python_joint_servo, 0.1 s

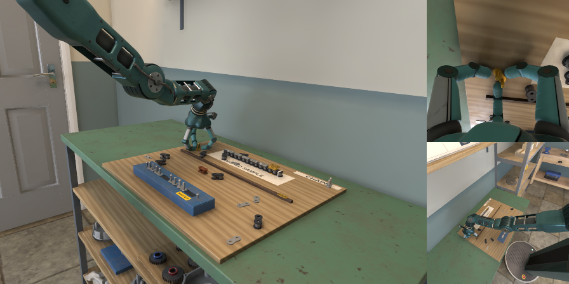R joints -15 46 41 36 -66 116, 614 203 10, 0 0 -100, -34 -94 0, 28, tips 0 -22 136, 19 11 136, -19 11 136. Torso joints 689. Base. Camera -4 -648 368, 60 74 -30, 78 -62 3
arm.servo_j([-0.260, 0.796, 0.716, 0.623, -1.148, 2.018])
arm.gripper.move(0.028)
arm.move_thumb(0.000, -0.022, 0.136)
arm.move_index(0.019, 0.011, 0.136)
arm.move_middle(-0.019, 0.011, 0.136)
torso.move(0.689)
base.move(0.000, 0.000, 0.000)

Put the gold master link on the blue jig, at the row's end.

arm.servo_j([-0.261, 0.797, 0.710, 0.624, -1.145, 2.015])
arm.gripper.move(0.019)
arm.move_thumb(0.000, -0.017, 0.136)
arm.move_index(0.015, 0.009, 0.136)
arm.move_middle(-0.015, 0.009, 0.136)
